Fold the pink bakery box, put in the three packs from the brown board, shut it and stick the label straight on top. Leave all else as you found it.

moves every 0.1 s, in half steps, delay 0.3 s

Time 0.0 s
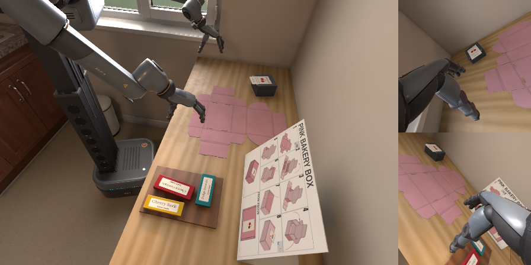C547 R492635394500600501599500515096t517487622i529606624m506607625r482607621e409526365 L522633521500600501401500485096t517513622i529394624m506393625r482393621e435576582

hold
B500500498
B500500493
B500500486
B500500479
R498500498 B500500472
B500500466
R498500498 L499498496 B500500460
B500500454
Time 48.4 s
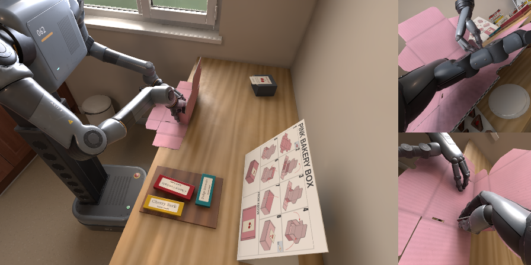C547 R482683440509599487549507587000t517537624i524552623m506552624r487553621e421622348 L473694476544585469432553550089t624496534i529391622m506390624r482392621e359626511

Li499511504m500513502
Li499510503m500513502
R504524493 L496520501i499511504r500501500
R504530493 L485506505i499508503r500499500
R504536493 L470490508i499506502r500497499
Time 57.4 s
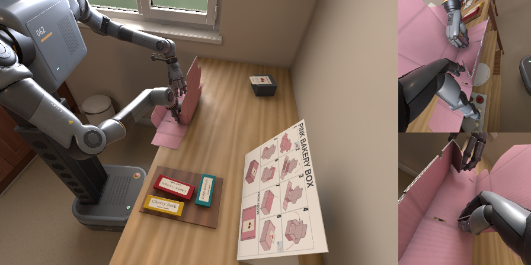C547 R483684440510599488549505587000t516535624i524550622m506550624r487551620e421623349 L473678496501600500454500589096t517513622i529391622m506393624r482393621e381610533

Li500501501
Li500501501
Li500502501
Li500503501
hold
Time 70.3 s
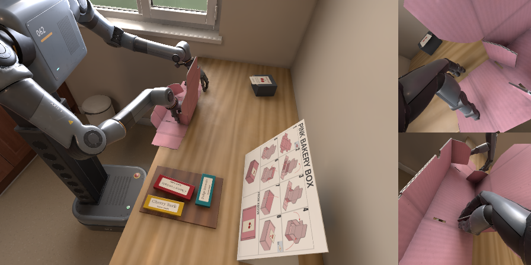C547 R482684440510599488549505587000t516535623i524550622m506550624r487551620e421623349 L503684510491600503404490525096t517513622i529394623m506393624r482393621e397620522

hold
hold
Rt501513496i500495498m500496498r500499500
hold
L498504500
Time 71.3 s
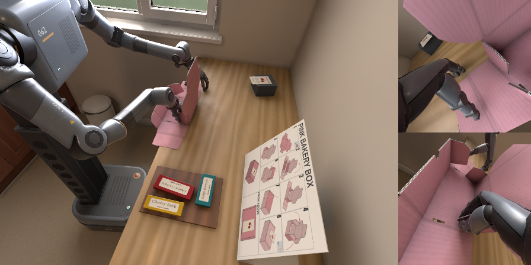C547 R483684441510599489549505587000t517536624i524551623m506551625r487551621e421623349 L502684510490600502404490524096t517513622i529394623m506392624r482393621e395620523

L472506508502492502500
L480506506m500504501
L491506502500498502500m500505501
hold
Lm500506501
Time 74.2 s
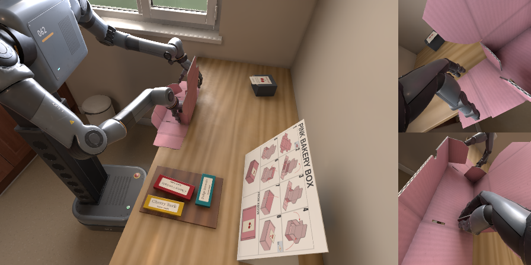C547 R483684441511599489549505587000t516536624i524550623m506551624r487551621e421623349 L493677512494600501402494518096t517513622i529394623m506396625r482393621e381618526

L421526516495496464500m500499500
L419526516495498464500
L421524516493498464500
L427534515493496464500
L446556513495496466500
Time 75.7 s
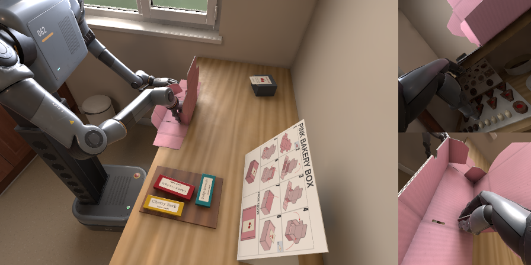C547 R483684441511599489549505587000t516536624i524550623m506551624r487551621e421623349 L467703517564577491424564511096t517513622i529394623m506393625r482393621e358619520

hold
L500500500
hold
hold
hold
hold
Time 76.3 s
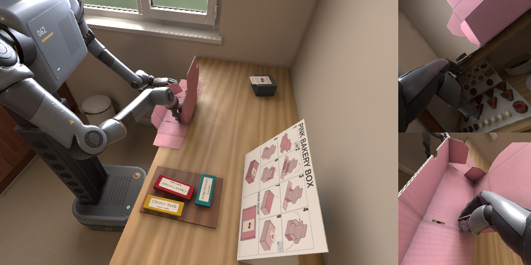C547 R483684441511599489549505587000t516536624i524550623m506551624r487551621e421623349 L467703517564577491424564511096t517513622i529394623m506393625r482393621e358619520

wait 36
Le495510487
Le488520469
Le486524458
Le489524457
Le492524460
Le496522460
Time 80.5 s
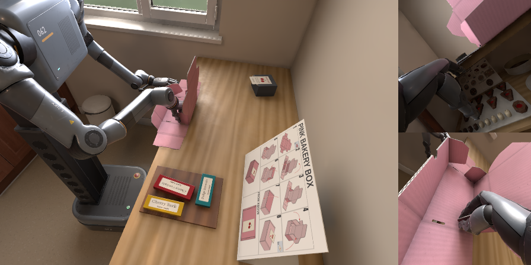C547 R483684441511599489549505587000t516536624i524550623m506551624r487551621e421623350 L467703517563577491424564511096t517513622i529394623m506393625r482393621e356622515

L504500501e498522459
Le500522459
Le504520460
Le507518458
L504498501e506516462
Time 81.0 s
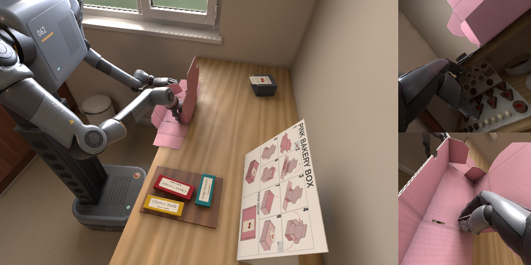C547 R483684441511599489549505587000t516536624i524550623m506551624r487551621e421623349 L467703517563577491424564511096t517513622i529394623m506393625r482393621e354628504

R499526496 L506476501500500502500e491502486
R499534496 L509452504499500504500
Rt502515495i500498499r500499500 L511436504500502508500
R499534494 L513428497501500513500
L513426486501496515500
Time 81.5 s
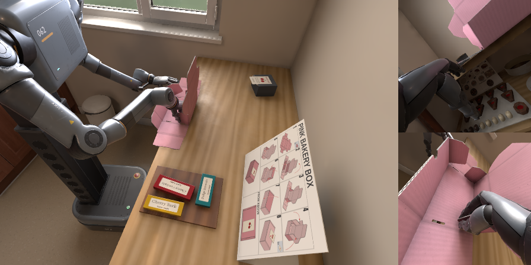C547 R483684441511599489549504587000t516536624i524550623m506550624r487551621e421623350 L467698517562578491423563511096t517513622i529394623m506394625r482393621e353629498

L509428475501490515500m500499499
L507432465501484515500
L505438456502480511500i500498499
L505448446501476506500
L505460436500472502500i500497499m500500501
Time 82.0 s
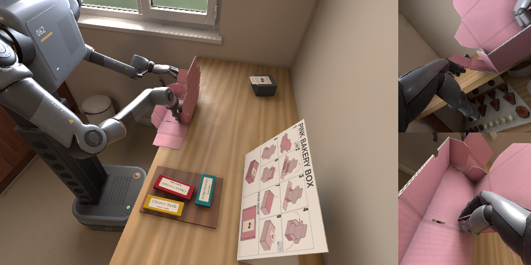C547 R483684441511599489549505587000t516536623i524551622m506550624r487550621e421623350 L468678513552585496415552505096t517513622i529395624m506393624r482393621e342620507

L513470429500472500500e492532402
L524476423502476500500i501493497e509532416
L543484429502488500500e527530457
R491538496 L559494445504498499500i501493497e543528499
L556508467e548522526
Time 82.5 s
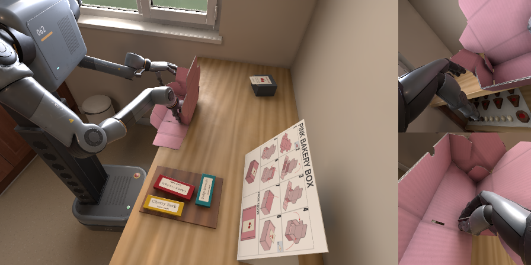C547 R484684441512599488549505587000t516533624i524548621m506548623r487550621e422622350 L468668500548587509415549481096t517513622i529397625m506393625r482393621e338625488

R488540499 L550510478i501492497
L534508485i501492497
R485540501 Li501492497
hold
hold
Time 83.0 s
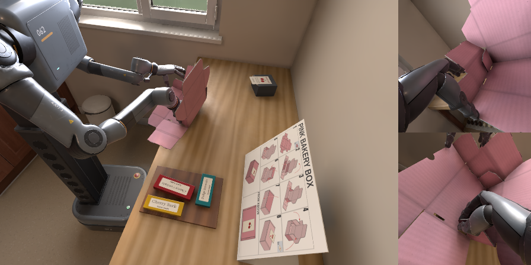C547 R485684440512599489550504587000t516531625i524547620m506547623r487550621e421622349 L479668493549587511416550478096t516513622i529393623m506393625r482393621e348630489

L509504488t502501500i500497499
Li500498499
Li500498499
Li500498499
L513504497
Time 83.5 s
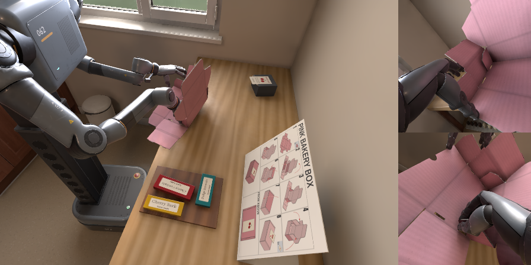C547 R485684440512599489550504587000t516531625i524547620m506547623r487550621e421623349 L479668493549587511416550478096t517512622i529393623m506393625r482393621e348630489

L519504508t501501499
L521504515i500497499
L523502519
L521502525
L523504527t500497501
L524510532t500496502
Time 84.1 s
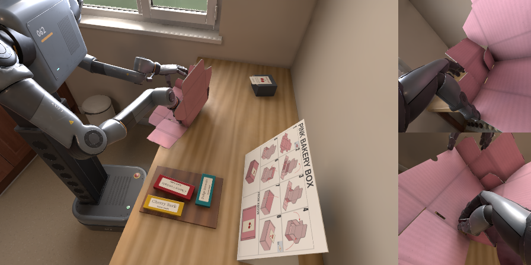C547 R485684440512599489550504587000t516531624i524548621m506547623r487550621e421623350 L482668496548587511416550480096t518515621i529394623m506393625r482393621e350630493

R485536501 L522514539t500495502
L518516549t499499501
L514514552t499502500
L492506560
L471494561500502502500i500501501
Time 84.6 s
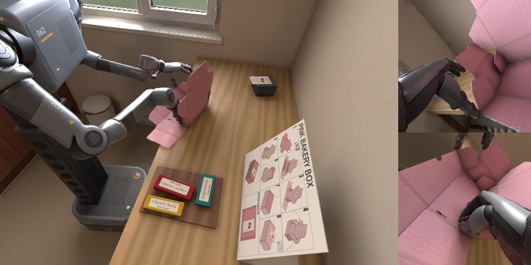C547 R484684440511599488550505587000t515534624i524551622m506547623r487550621e421623350 L486670506549587511416550481096t518510623i529392623m506393625r482393621e355630499

L476486548500510510500i500502501
L494480529502520519500i500503501e511412635
L509482514503526523500
L515484505502528527500
L518482502502528527500
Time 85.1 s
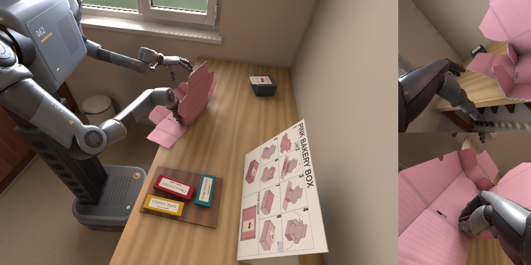C547 R484684440511599488550505587000t515534624i524551622m506548623r487550621e421623350 L482667518544590508411544488096t517513622i529394623m506393625r482393621e353618519

L518480502504530527500
L518480500503530525500
L518482502503528525500
L518484502503526525500
L516484503503522523500
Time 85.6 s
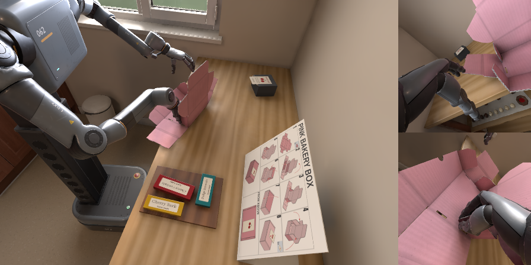C547 R484684440511599488550505587000t515534624i524550622m506548623r487550621e421623350 L485662518522597502404522515096t517513622i529394623m506393625r482393621e373585545

L515484505502520521500e564420495
L515484507502520519500e549448492
L513488505502520519500e536470493
L512490501502518519500
L511490498502518519500
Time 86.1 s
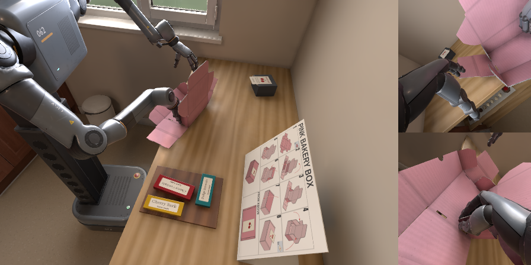C547 R484684440511599488550505587000t515534624i524551622m506548623r487550621e421623350 L488657518503600503407502536096t517513622i529394623m506393625r482393621e393560547

L509494498501514515500
L506498499498508508500
hold
hold
hold
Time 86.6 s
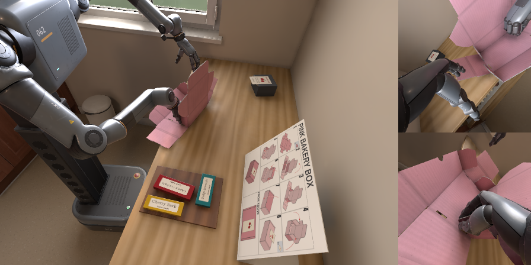C547 R484684440511599488550505587000t515534624i524550622m506548623r487550621e421622350 L489654518491599505413490548096t517513622i529394623m506393625r482393621e398559546

hold
hold
L505506505500500500500
hold
hold
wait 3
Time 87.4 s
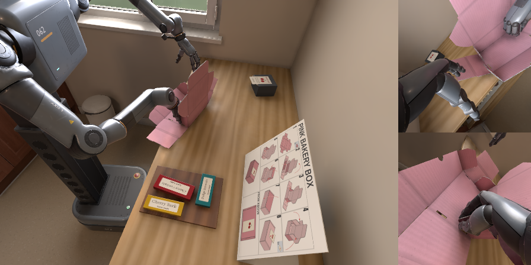C547 R484684440511599488550505587000t515534624i524550622m506548623r487550621e421622350 L489654518491599505413490548096t517513622i529394623m506393625r482393621e398559546

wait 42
L522498482
L539492461
L550488445500502500500
L556486438
L555486440
L554490446
L551496460
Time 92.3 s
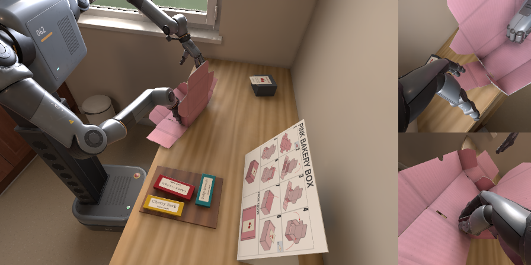C547 R484684440511599488550505587000t515534624i524550622m506548623r487550621e421622350 L498651506491599505413489549096t517513622i529394623m506393625r482393621e405567544

L547500473
L543502478
L543502480
L543506489500502500500
L545508499502502502500m500500499
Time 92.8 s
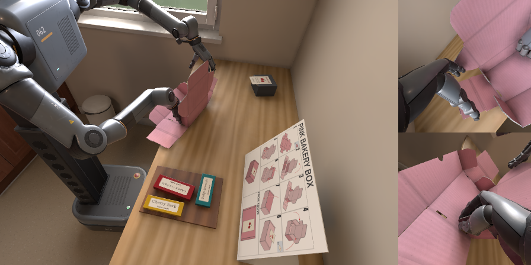C547 R484684440511599488550505587000t515534624i524550622m506548623r487550621e421622350 L511649495491599505413489549096t517513622i529394623m506393625r482393621e415577539

L546512524503500505500
L544520544505500507500i500497499
L534534542506500511500
L521540525507500514500
L512526511506500509500
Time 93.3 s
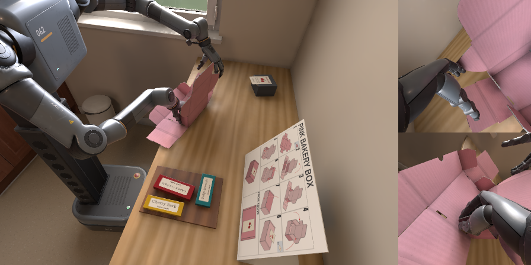C547 R484684440511599488550505587000t515534624i524551622m506548623r487550621e421622350 L522651498487599507414485549096t517513622i529395624m506393624r482393621e425581533

hold
hold
Li500501500
hold
L504506503
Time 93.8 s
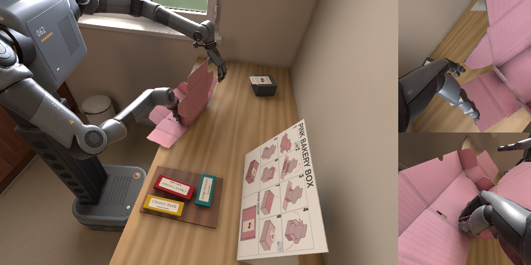C547 R484684440511599488550505587000t515534624i524551622m506548623r487550621e421622350 L524656501480597511416477549096t517513622i529393623m506393624r482393621e430584529

hold
L504506503
hold
hold
hold
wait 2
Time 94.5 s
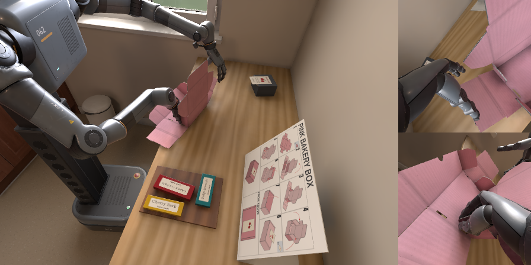C547 R484684440511599488550505587000t515534624i524551622m506548623r487550621e421622350 L524656501481597511415478548096t517513622i529394623m506393624r482393621e429584529

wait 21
R491528502 L501528504500500502500e503504496
R491524502 L499554506502498502500e506514491
R491522502 L499562506502498502500
L497556505
L488540508
L481522512
L472510519500494500500
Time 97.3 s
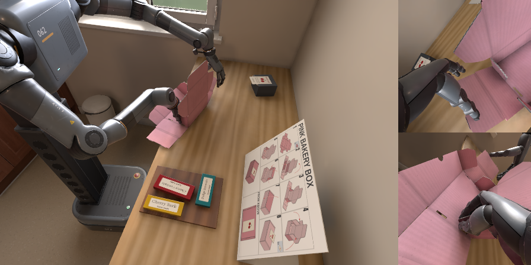C547 R484684440511599488550505587000t516534624i524551622m506548623r487550621e421623350 L523668502479597511415476547096t517513622i529394623m506393624r482393621e430588526

L467506520500488500500
L463504521500486502500
L461502520500484502500
L459502520500484500500i500501501
L459504518500484500500i500502501
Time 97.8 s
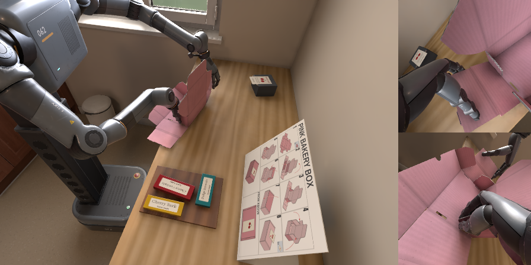C547 R484684441511599488549505587000t515535624i524551622m506548623r487550621e421623350 L515670506478597510412476541096t517513622i529393623m506393624r482393621e423587532

L460504516500484502500
L458504514500482502500i500504501
L461504512500484502500
L465504509500486502500
L480504506i500504501
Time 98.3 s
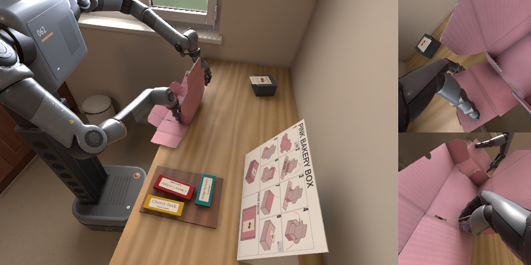C547 R483684441511599489549505587000t514535623i524550622m506550624r487550621e421623350 L503670510477597506406476526096t517513622i529393623m506393624r482393621e413583539

Li499506501
hold
L504502499i499506502
L504502499500500500500i499506502
L502502500i499508502
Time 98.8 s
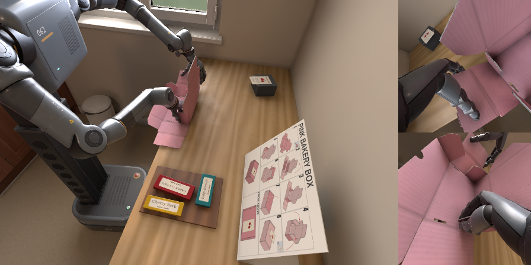C547 R483684441511599488549505587000t514535623i524550622m506550624r487551621e421623350 L498671512476597505405476520096t517513622i529397623m506393624r482393621e409581541

Li499508502
Li499508502
hold
Li499506501
hold
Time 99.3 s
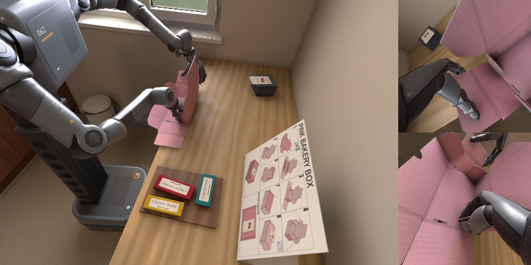C547 R483684441511599488549505587000t514535623i524549622m506551624r487552621e421623350 L498670512477597505405476520096t517513621i528403625m506393624r482393621e409581541

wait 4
Lt499499500
hold
Lt499500499
Lt499501499i500503501
Lt499503499
hold
Lt500500501i500502500
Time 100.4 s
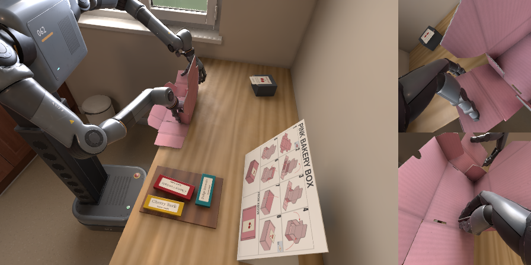C547 R483684441511599488549505587000t514535623i524549622m506551624r487552621e421623350 L498670512476597505405476520096t517514621i528405626m506393624r482393621e409581541

Lt501498501
Li500501500
Lt500498501
Lt500497501
hold
Li500501500
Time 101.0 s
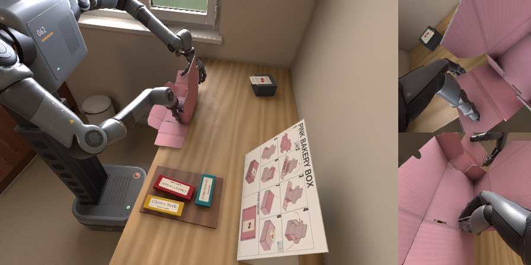C547 R483684441511599488549505587000t514535623i524549622m506551624r487552621e421623350 L498670512476597505405476520096t517514621i528405626m506393624r482393621e409581541

hold
L504502499e490524498
Le480544496
Le479548494
Le480548490
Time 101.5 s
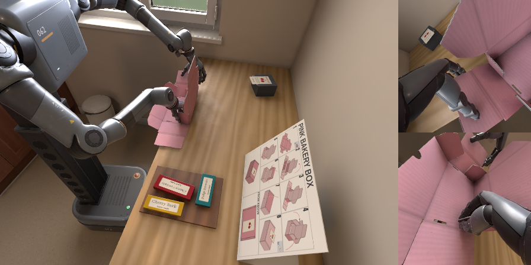C547 R483684441511599488549505587000t514535623i524549622m506551624r487552621e421623350 L498670512476597505405476520096t517512622i528404626m506393624r482393621e408583541

Le480550488
Lt500501500i500502500e481552484
L508492502i500502501e485548483
L519468508500498500500i500502501e496522489
L516442510499498496500
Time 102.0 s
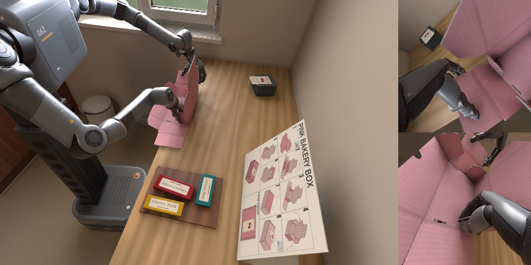C547 R483684441511599488549505587000t514535623i524549622m506551624r487552621e421623350 L498671512476597505405476520096t517512622i528404626m506393624r482393621e403596538

L501418506500500492500i501492498
R502522492499502504500 L468430506498500489500i501489497
R502522492500502508500 L427468505495500483500i501490497
R502524492502502511500 L401500506494500480500
R504524493502502511500 L393512504494500478500e367470511
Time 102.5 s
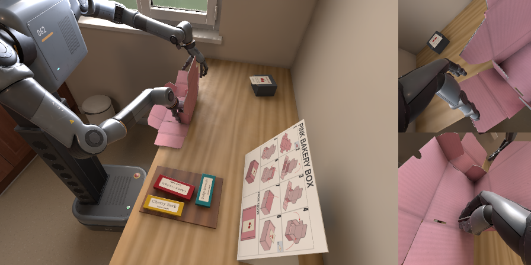C547 R483684441511599488549505587000t514535623i524549622m506551624r487552621e421623350 L499656513481598504404481519096t517513622i528401625m506393624r482393621e397593541

R504524493502502511500 L396514501494500478500e365486492
R504526493501502513500 L394518498494502478500e358496474
R504526493501502513500 L400522491492508478500
R504528491501502513500 L413532478491516476500
R504528491501502513500 L427540466489520475500
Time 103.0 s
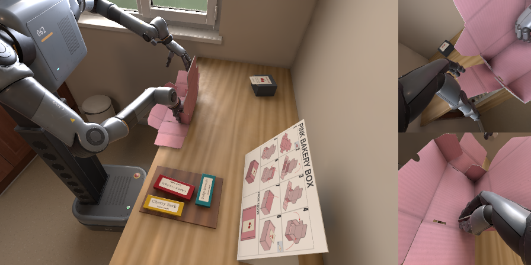C547 R483684441504599490548507587000t514535623i524550622m506551624r487551621e424621351 L472655514502600499402502520096t517513622i529394623m506393624r482393621e360586542

L433546459487522475500
L437544458487524475500
L439544459489524475500
L441544461488524477500
L439546461486526477500
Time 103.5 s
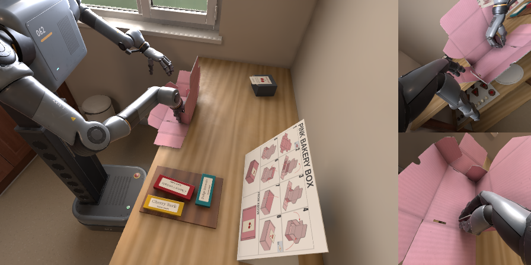C547 R483684441499600491547508588000t514536623i524550622m506550624r487551621e425621351 L449664506525596488410527535096t517513622i529394623m506393624r482393621e341580536

L444550458486522477500
L455564450488516477500
L469580442488510481500
L482588439489506485500
L500582443490502490500e504596460
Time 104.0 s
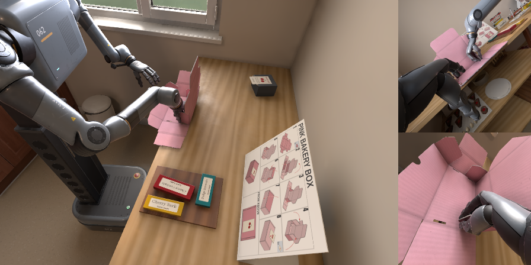C547 R483684441499600491548508588000t514536623i524550622m506550624r487551621e424621351 L433676494542586471429551548096t517513622i529394623m506393624r482393621e346580538

L523562450491500492500
L541536460
L552504476502500502500
L552476486504500509500
L542454493509500514500
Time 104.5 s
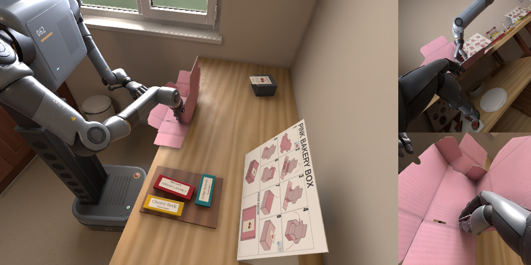C547 R483684441499600491547508588000t514536623i524550622m506551624r487551621e425621351 L432695479552576462438565545096t517513622i529394623m506393624r482393621e349603530

L538446496513500517500
L540450496513500517500
L544458495513500517500
L546468493511500517500
L538478494509500514500
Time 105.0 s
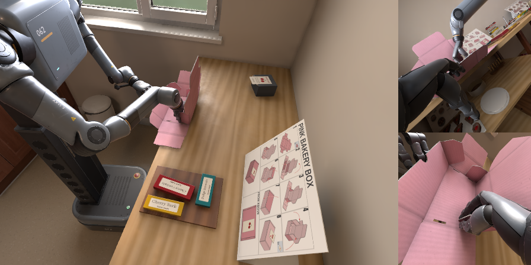C547 R483684441499600492548508588000t514536623i524551622m506551624r487551621e425621351 L442686475544584468432554550096t517513622i529394623m506393624r482394621e348599531

L523488497r500497499
Lr500496498
Lr499495498
Lr499494498
L497506505498500498500r499494498
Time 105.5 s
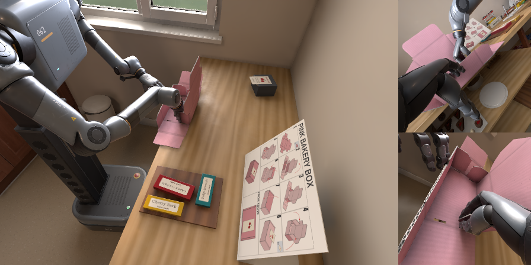C547 R484684441499600492548508587000t515536623i524551623m506551624r487551621e425621351 L450680475534591475427542553096t517513622i529394623m506393624r482396622e348600531

R500530490498502510500 L477514520497500495500r499493498
L458524536495498493500
R502532490499502512500 L451528549494494491500
R502532490499502514500 L462528564492490490500r500500501
R502532488499502514500 L493524582493480492500r500503501
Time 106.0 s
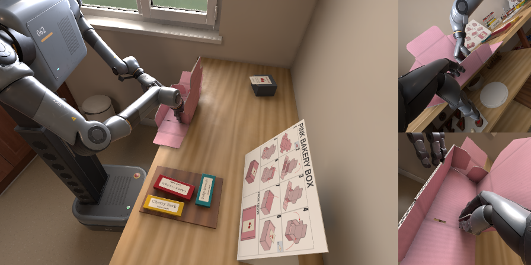C547 R484684441497600492548508587000t515536623i524551623m506551624r487551621e425620351 L444682479538589473428546552096t517513622i529394623m506393624r482390620e347596533

R502534488499502514500 L521520594495474493500r500504501
R502534488499502514500 L530518598495472493500
R502534488499502514500 L537518596495470493500
R502534488499502514500 L549520590498470491500
L564522577499472494500
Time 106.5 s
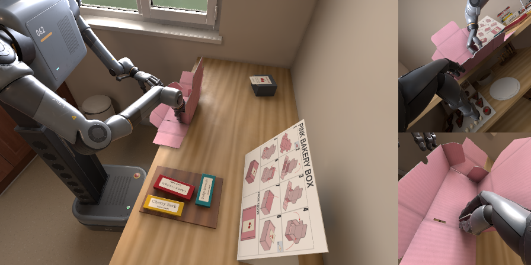C547 R484685441494600493547509588000t515536623i524551623m506550623r487551621e426620352 L442687501550583476425556535096t517513622i529394623m506393624r482393621e345595532

L580524558499476496500
L586520536499480496500e539554482
L581514513500488498500
L570508496
L559504492
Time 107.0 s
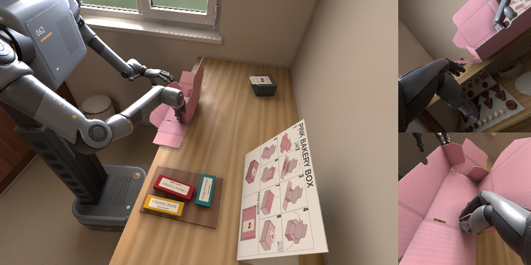C547 R484685442492600494547509588000t515536623i524551623m506550623r487551621e426619352 L459692520560579487423562515096t517513622i529394623m506393624r482393621e351607527

L545502491
L526504495
hold
hold
hold
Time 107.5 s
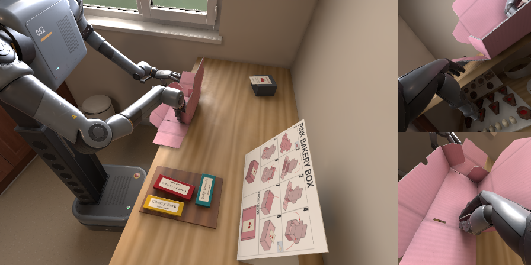C547 R484685442492600494547509588000t515536623i524551623m506550623r487551621e426619352 L472692518561579488423562514096t517513622i529394623m506393624r482393621e358613526

hold
L506502499
L509502498
hold
hold
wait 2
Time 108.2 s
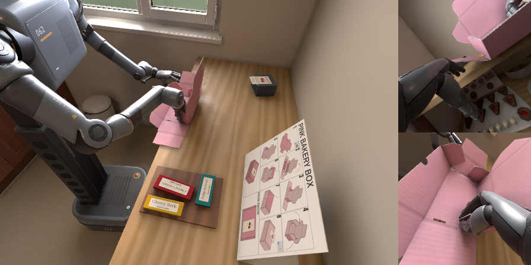C547 R484685442492600494547509588000t515536623i524551623m506550623r487551621e426619352 L472692518561579488423562514096t517513622i529394623m506393624r482393621e358614525

Le488516479
Le483528466
L504504501500498500500e485528464
L506502501e489524465
Le493522466
Le497522467
Le497522467
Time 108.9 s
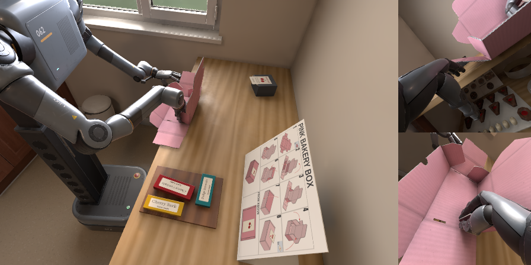C547 R484685442492600494547509588000t515536623i524551623m506550623r487550621e426619352 L472692518561579489423562514096t517513622i529394623m506393624r482393621e354619518

Le499524465
Le501522465
L506504501e502522464
Le504522462
L508496500500500502500e500516469
